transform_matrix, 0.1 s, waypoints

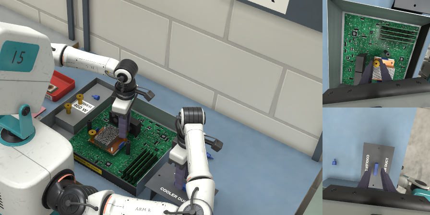R 378 -356 81, 0 0 -100, -100 -3 0, 35. L 455 -68 51, 0 0 -100, -94 -34 0, 23. Base. Camera -529 -819 1265, 64 40 -66, 58 -81 7
right matrix: 0.027 -1.000 0.000 0.378 -1.000 -0.027 -0.004 -0.356 0.004 0.000 -1.000 0.081; gripper: 0.035
left matrix: 0.335 -0.942 0.002 0.455 -0.942 -0.335 0.003 -0.068 -0.002 -0.003 -1.000 0.051; gripper: 0.023
base: 0.000 0.000 0.000

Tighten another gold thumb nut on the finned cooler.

right matrix: 0.028 -1.000 0.000 0.378 -1.000 -0.028 -0.003 -0.357 0.003 0.000 -1.000 0.081
left matrix: -0.073 -0.997 0.003 0.455 -0.997 0.073 0.002 -0.068 -0.002 -0.003 -1.000 0.052; gripper: 0.000
